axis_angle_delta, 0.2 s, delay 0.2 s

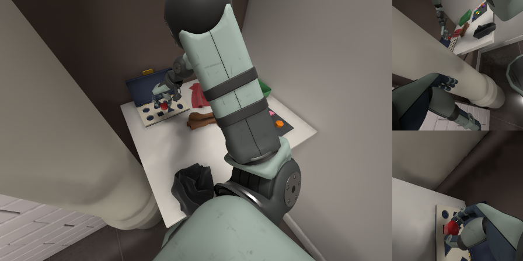R 512 -278 108, -1 1 -100, 86 50 0, 27, tips 12 18 105, 20 57 105, 5 57 105, -9 35 51. L 270 329 164, 1 0 -100, -58 82 -1, 81, tips 13 10 103, 18 -89 104, 3 -90 105, -11 -90 102. Base. Head -46 54. Camera 103 -51 550, 41 -42 -81, -72 -70 0

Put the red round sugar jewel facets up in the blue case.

right position: 5.3 3.3 -2.1; rotation: -0.05 -0.08 -1.00 2.4; gripper: 1.2; thumb: 0.2 0.6 -0.1; index: 0.0 -0.4 -0.1; middle: 0.0 -0.3 -0.1; ring: 0.0 0.0 0.0
left position: 0.0 0.0 0.0
base: 0.0 0.0 0.0
